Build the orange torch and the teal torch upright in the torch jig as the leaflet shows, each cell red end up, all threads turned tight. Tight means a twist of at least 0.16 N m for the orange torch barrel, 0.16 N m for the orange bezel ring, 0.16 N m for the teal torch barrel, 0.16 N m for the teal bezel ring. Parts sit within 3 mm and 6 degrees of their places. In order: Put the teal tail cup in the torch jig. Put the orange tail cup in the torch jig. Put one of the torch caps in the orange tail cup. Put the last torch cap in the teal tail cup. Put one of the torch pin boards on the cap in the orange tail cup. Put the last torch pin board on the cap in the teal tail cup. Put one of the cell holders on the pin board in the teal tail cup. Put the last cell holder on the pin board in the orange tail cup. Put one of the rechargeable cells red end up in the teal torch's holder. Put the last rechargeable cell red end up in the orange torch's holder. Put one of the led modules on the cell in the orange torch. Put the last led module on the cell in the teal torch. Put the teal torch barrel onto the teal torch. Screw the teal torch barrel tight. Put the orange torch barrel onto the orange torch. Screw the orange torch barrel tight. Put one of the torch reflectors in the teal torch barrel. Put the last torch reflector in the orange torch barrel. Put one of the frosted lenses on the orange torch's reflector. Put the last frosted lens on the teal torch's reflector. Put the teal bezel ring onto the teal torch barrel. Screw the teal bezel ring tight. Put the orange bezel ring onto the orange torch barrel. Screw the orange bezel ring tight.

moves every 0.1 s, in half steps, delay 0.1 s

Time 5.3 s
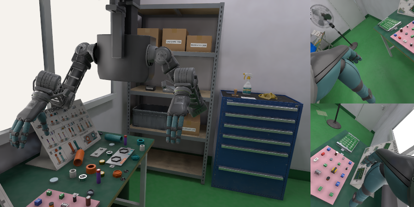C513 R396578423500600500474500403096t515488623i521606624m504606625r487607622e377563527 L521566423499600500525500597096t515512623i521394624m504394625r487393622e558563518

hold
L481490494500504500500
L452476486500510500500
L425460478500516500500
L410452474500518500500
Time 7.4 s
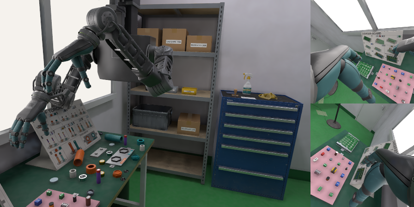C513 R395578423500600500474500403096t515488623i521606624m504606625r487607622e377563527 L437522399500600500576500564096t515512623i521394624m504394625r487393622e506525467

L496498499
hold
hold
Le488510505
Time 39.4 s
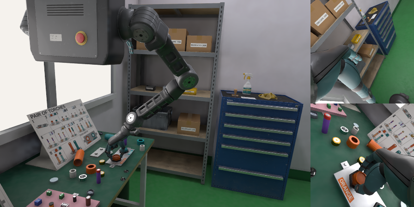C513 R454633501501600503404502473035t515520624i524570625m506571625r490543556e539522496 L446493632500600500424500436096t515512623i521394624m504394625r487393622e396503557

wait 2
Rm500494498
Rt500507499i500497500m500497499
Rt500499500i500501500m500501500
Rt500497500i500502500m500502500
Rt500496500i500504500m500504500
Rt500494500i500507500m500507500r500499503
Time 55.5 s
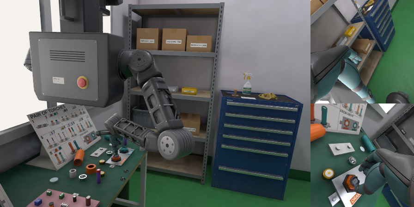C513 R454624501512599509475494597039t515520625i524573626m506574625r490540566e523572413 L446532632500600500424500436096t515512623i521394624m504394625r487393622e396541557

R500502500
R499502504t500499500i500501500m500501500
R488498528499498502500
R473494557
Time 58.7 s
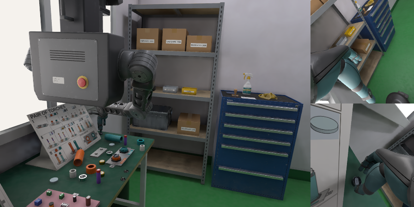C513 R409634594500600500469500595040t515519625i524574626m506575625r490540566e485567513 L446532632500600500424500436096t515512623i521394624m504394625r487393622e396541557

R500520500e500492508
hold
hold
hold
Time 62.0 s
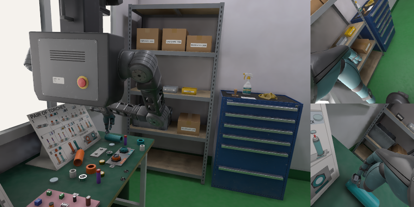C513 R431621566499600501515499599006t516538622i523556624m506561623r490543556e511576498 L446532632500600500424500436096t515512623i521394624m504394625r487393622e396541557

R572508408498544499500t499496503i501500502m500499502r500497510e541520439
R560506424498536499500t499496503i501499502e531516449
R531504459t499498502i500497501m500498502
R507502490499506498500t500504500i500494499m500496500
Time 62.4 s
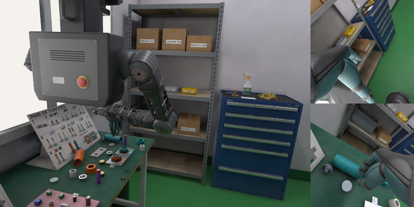C513 R445622549499600500541500591007t515536624i524556626m506560625r490540565e518579488 L446532632500600500424500436096t515512623i521394624m504394625r487393622e396541557

Rt500505500i500495500m500495500
Rt500505500m500495500
Rt500504500m500495500
Rt500501499m500499499
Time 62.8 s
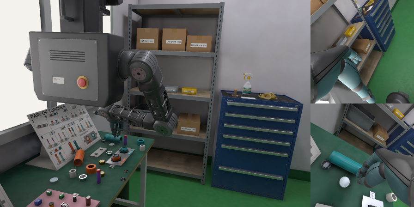C513 R445623549500600500542500591000t515541624i524551626m506554626r490540566e518579488 L446532632500600500424500436096t515512623i521394624m504394625r487393622e396541557

R495500503500492500500t500501499i499499499
R485498510500464500500t500495500i500506500m500507500
R475498516500438500500t500485501i501515501m500515501
R472498519500426500500t501481500i501522500m500518500e543466525
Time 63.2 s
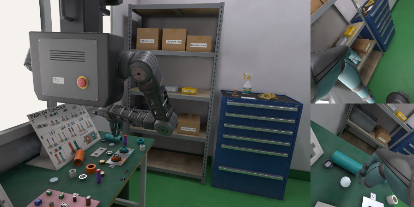C513 R443622549500600500532500595000t514540624i523550625m506555625r490540566e519578489 L446532632500600500424500436096t515512623i521394624m504394625r487393622e396541557

R468500518500424500500i500518499m500513500e541462531
R466500517499424502500e536458533
R468502518499424502500t500497500e530458534
R469500520499424502500e524454540
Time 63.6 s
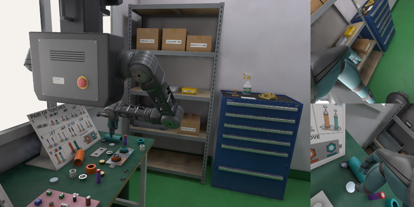C513 R436622553501600500474500596036t515521624i524572626m506572625r490540566e528569497 L446532632500600500424500435096t515512623i521394624m504394625r487393622e396541557

R469500520499424502500e516452546
R467500520499424502500e507446554
R466500517499424502500e495442561
R465500519500424500500e485438566
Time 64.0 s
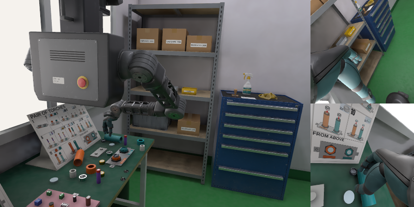C513 R429623557501600500428501569037t515521624i524572626m506573625r490540566e529558508 L446532632500600500424500436096t515512623i521394624m504394625r487393622e396541557

R467500520500424500500
R469500520499426502500
R472498519499434502500
R482498511499460502500
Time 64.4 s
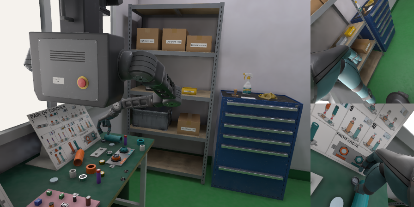C513 R424623560501600500404501529037t515521624i524572626m506573625r490540566e525549518 L446532632500600500424500435096t515512623i521394624m504394625r487393622e396542557

hold
R501502498
hold
R498504501
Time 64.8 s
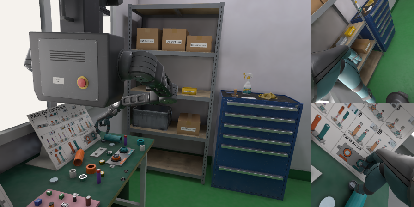C513 R421623561500600500401500512037t515521624i524572626m506573625r490540566e521548520 L446532632500600500424500436096t515512623i521394624m504394625r487393622e396541557

R499524502
R502542501
R502548499
R500544500
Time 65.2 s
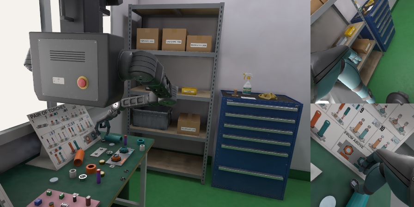C513 R421628562500600500401500512037t515521624i524572626m506573625r490540566e519550520 L446532632500600500424500436096t515512623i521394624m504394625r487393622e396542557

R500540500
R500534500
R500520500
hold
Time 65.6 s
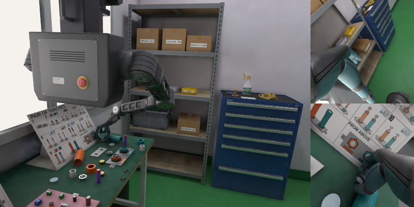C513 R422636562500600500401500512036t515521624i524572626m506571625r490540566e517554518 L446532632500600500424500436096t515512623i521394624m504394625r487393622e396541557

Rm500503501
Rm500504501
Rt500506500i500493499m500497501
hold
Ri500494500m500496501
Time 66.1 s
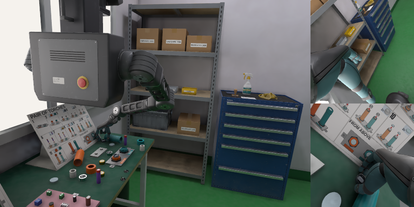C513 R422637562500600500401500512031t515523624i524569625m506569625r490540566e517555518 L446532632500600500424500436096t515512623i521394624m504394625r487393622e396542557

R500500500t500505500i500496500m500495500
Ri500496500m500494500
Rt499500500i500495500m500499499
Ri500495500
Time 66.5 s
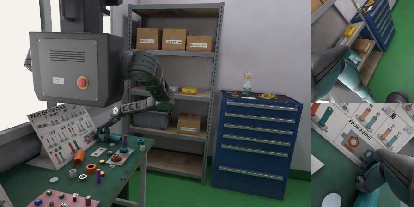C513 R421637562500600500401500512023t515526625i524563625m506565626r490540566e516555518 L446532632500600500424500436096t515512623i521394624m504394625r487393622e396541557

Rt500505499i500499500m500497499
Rt501511498i499499499m500494499r500501499
Rt501512498i499498499r500500497
Rm500494498
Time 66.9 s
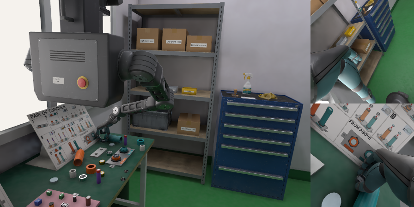C513 R422637562500600500401500512022t515527625i524562626m506565626r490540566e516555518 L446532632500600500424500436096t515512623i521394624m504394625r487393622e396541557

Ri500496499r500500497
R500500500r500500497
hold
Rr500500497
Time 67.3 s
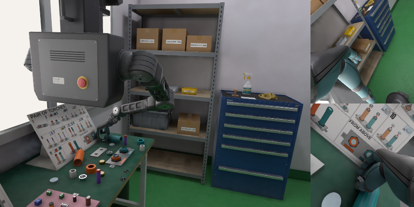C513 R422637562500600500401500512021t515527625i524562626m506565626r490540561e517555518 L446532632500600500424500436096t515512623i521394624m504394625r487393622e396542557

hold
R500498500
Rr500501498
R502492499e505490504
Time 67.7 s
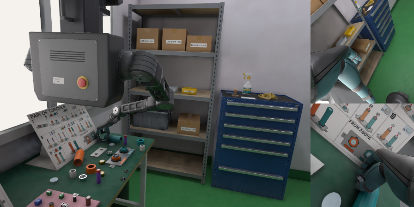C513 R422636562500600500401500512021t515527625i524562626m506565626r490540559e517555518 L446532632500600500424500436096t515512623i521394624m504394625r487393622e396542557

R509470492500498500500e522478504
R523452479500496500500t501510498i499497499m500493498r500501499
R547460460500494500500
R568480438500492500500
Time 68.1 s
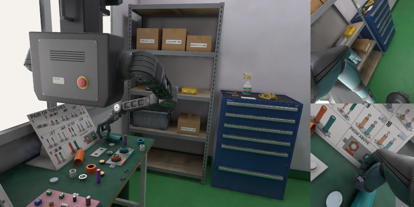C513 R426629558500600500400500510021t516527625i524562625m507565626r490542557e524550517 L446532632500600500424500436096t515512623i521394624m504394625r487393622e396542557

R577494427500492500500t501512497i499496499m499493497r500501499
R578496425500490500500m499492497e579480450
R577496427498490499500t501513496i499495498e575476449
R579494429498490499500m500492497e571476443
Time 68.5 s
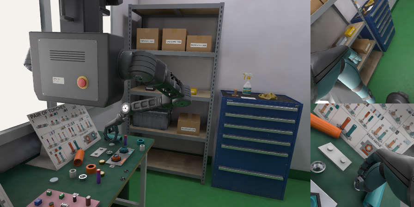C513 R440628544500600501400500504021t516528625i524562625m506564626r490543556e537548509 L446532632500600500424500436096t515512623i521394624m504394625r487393622e396541557

R577496427498490499500e568478438
R574496430500490500500t500513497e560476436
R562498443500492500500e549478445
R546498457
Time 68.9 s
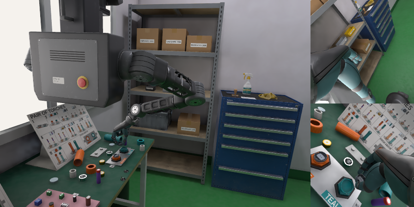C513 R458627529500600501400500497021t516528625i524562625m506564626r490543556e554542494 L446532632500600500424500436096t515512623i521394624m504394625r487393622e396541557

R523498478498498499500t500512497i499496499
Rt499509498i500497500m500493498
hold
Rm500493497
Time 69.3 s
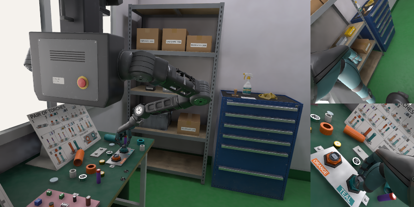C513 R460626526500600500400500496021t516527625i524562625m506564626r490543556e556540491 L446532632500600500424500436096t515512623i521394624m504394625r487393622e396541557

R502502501500498500500i499497499
R502506499502494501500
R502508499506492502500
R501510498
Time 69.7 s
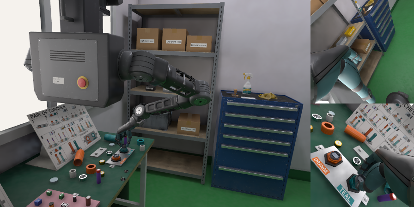C513 R461627526500600501400500493021t516527625i524562625m507564626r490543556e556541491 L446532632500600500424500436096t515512623i521394624m504394625r487393622e396541557

R501510498
R500510500
R499510502
R500510500
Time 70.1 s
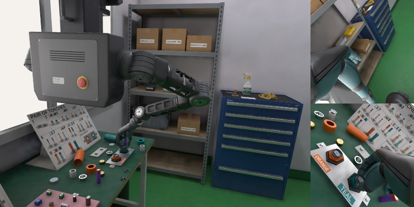C513 R461629526499600503400499492021t516527625i523562625m507564626r490543556e556541491 L446532632500600500424500436096t515512623i521394624m504394625r487393622e396541557

R500508500
hold
hold
R500502500t500508498i500498499m499496498
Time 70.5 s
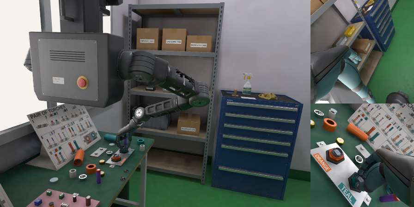C513 R461630526499600503400499492021t516527625i523562625m507564625r490543556e555542491 L446532632500600500424500436096t515512623i521394624m504394625r487393622e396541557

Rt500502500i500499500m500499500
Rt500499500i500501500m500501500
Rt500497500i500504500m501503500
Rt500495499i500507500m500506500
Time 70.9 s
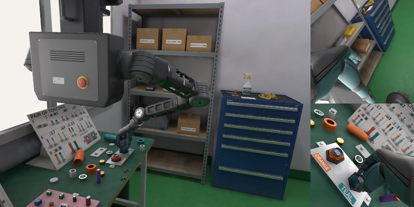C513 R461630526499600503400499492023t516525625i524562625m506564625r490543556e555542491 L446532632500600500424500436096t515512623i521394624m504394625r487393622e396541557

Rt500492499i500511500m500511500r500498505
Rt500496499i500508500r500499505
Rm500504500r500499505
Rr500499505
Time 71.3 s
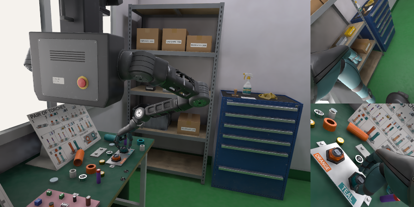C513 R461631526499600503400499492040t516519624i524573625m507575625r490541560e555542491 L446532632500600500424500436096t515512623i521394624m504394625r487393622e396542557

Rt499501500m500498500r500499505
hold
hold
R500494500r500500501
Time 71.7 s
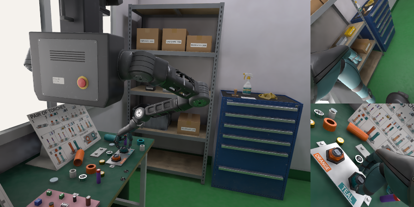C513 R461631526499600503400499492038t515520624i524573625m507573625r490540565e555542491 L446532632500600500424500436096t515512623i521394624m504394625r487393622e396541557

R500476500
R502460501
R502456501
R500462500
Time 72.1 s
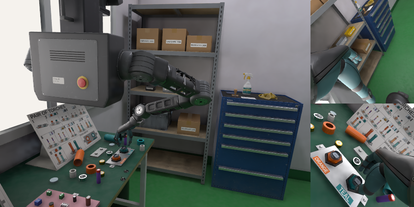C513 R461624526499600503400499492038t515520624i524573625m507573625r490540566e557540490 L446532632500600500424500436096t515512623i521394624m504394625r487393622e396541557

R498478499
R500492500
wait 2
R500500500 L500498500
R500492500e499488504 L500492500e500492500
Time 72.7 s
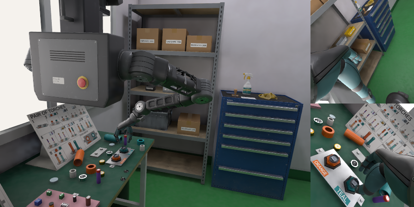C513 R461621526499600503400499492038t515520624i524573625m507573625r490540566e558538490 L446532632500600500424500436096t515512623i521394624m504394625r487393622e396541557

R500480500e499476504 L500480500e500480500
R499466502e499464504 L500466500e500466500
R500456500e500458500 L500456500e500456500
R500446500e500452500 L500446500e501448502
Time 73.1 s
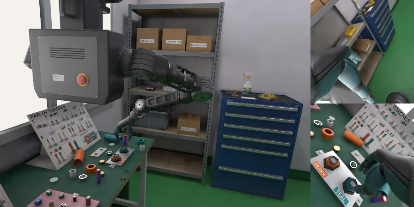C513 R461616526499600503400499492038t515520624i524573625m507573625r490540566e558532490 L446527632500600500424500436096t515512623i521394624m504394625r487393622e396535557

R500446500e502452501 L500446500e501448502
R500452500e500456500 L500452500e499454502
R500458500e500458500 L500458500e500458500
R500462500e498460499 L500462500e500460500
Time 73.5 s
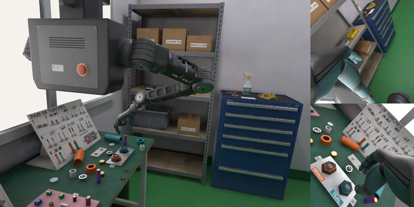C513 R461605526499600503400499492038t515520624i524573625m507573625r490540566e558522490 L446516632500600500424500436096t515512623i521394624m504394625r487393622e396525558

R500460500e499458502 L500460500e500458500
R500458500e500458500 L500458500e500458500
R500456500e500458500 L500456500e500456500
R500458500e500458500 L500458500e500458500
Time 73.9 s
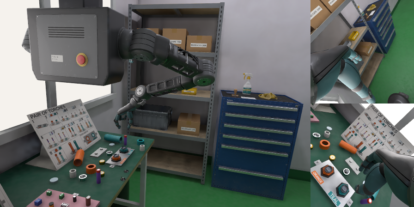C513 R461598526499600503400499492038t515520624i524573625m507573625r490540566e558516490 L446509632500600500424500436096t515512623i521394624m504394625r487393622e396519558

R500460500e499460502 L500460500e500460500
R500464500e499462502 L500464500e500462500
R500462500e498462499 L500462500e500462500
R500460500e498460499 L500460500e500458500
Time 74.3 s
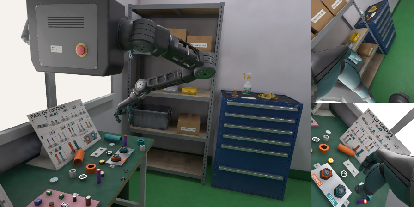C513 R461590526499600503400499492038t515520624i524573625m507573625r490540566e558507490 L446501632500600500424500436096t515512623i521394624m504394625r487393622e396510558

R500462500e498460501 L500462500e499460498
R500474500e497466503 L500474500e499470496
R500488500e498484501
L500498500
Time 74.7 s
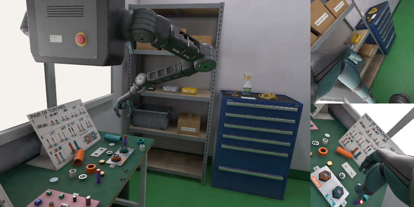C513 R461582526499600503400499492038t515520624i524573625m507573625r490540566e558499491 L446493632500600500424500436096t515512623i521394624m504394625r487393622e396502557

hold
R500498500
hold
hold
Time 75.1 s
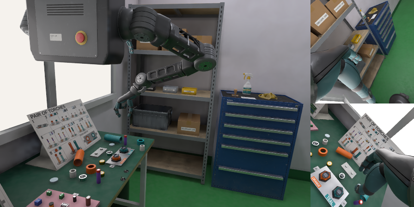C513 R461582526499600503400499492038t515520624i524573625m507573625r490540566e558499490 L446493632500600500424500436096t515512623i521394624m504394625r487393622e396502557

Rt500497501i499504501m499497499
Rt500488502i497514502m499484489
Rt500477501i495524501m499473471
Rt501473498i495525498m500477461
Rt500479497i494518496m501487466
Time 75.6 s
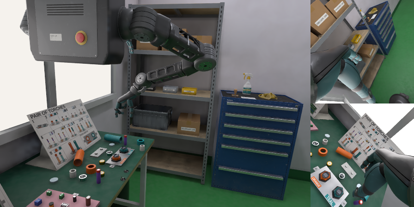C513 R461582526499600503400499492058t515499625i519597627m505547597r490540566e558499490 L446493632500600500424500436096t515512623i521394624m504394625r487393622e396502557

Ri496508497
Rt500496499m500498492
Rm500500495
hold
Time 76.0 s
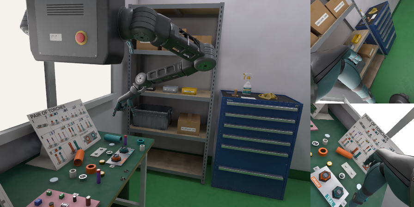C513 R461582526499600503400499492071t515488623i515605624m506543578r490540566e558499490 L446493632500600500424500436096t515512623i521394624m504394625r487393622e396502557

hold
Rm500500499
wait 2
R501502496t500501501i500498501
R503514474500496500500t500512502i500482502
R505528445500492500500i500483502
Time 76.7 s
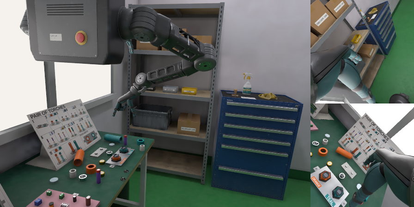C513 R461582525499600503400499492071t515488623i515604624m506543574r490540566e558499490 L446493632500600500424500436096t515512623i521394624m504394625r487393622e396502557

R508542423498490499500t500513501i500487500
R509548413499488498500i500491499
R510550409499488498500i500490500
R510550407500488500500t500503498i500488500
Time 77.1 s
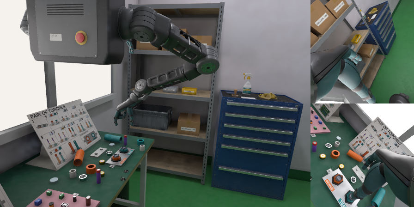C513 R463591509500600502401500484045t515504625i515584625m506543574r490540566e559502484 L446493632500600500424500436096t515512623i521394624m504394625r487393622e396502557

R512552408498488499500t500509499i500488500e504512470
R510550407498488499500t500511500i500488500
R509550411498488499500t500512500i500488500
R510552409498488499500t500511500i500495500
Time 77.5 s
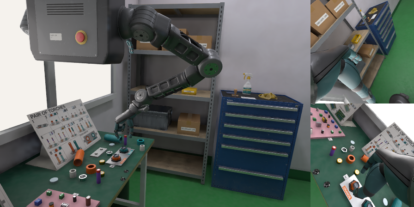C513 R465603488500600501403500475026t515514624i515568626m506543574r490540566e560506476 L446493632500600500424500436096t515512623i521394624m504394625r487393622e396502557

R510552409498486499500t500510500i500495500
R510550409500488500500t500510500
R510548409500488500500i500499500
R510550413498488499500t500503499i500494498m500500499r500500499
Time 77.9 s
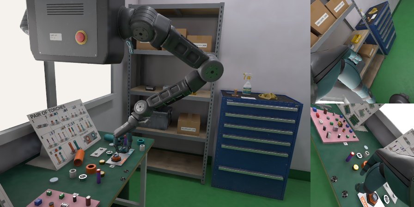C513 R467612471500600501405500467013t515525624i515563626m506543574r490540566e560509472 L446493632500600500424500436096t515512623i521394624m504394625r487393622e396502557

R507550440498492499500t500504500i500499500m500501500r500499500
R504546464501494498500t500502499i500497499r500500499
R502528486t501506499i501495499m500500498r500500498
R502510494500500500500t500502500i500502500m500499500r500500501
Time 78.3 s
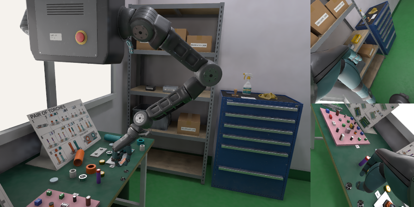C513 R468622460501600501408501462007t515530624i516559625m506544574r490540565e557515468 L446493632500600500424500436096t515512623i521394624m504394625r487393622e396502557

Rt500502500i500499500r500500501
Rt500505499i500496499m500500499r500500499
R498504501t500509497i501491497m500500497r500500497
R498522501t499499501i499504501m500500501r500500501
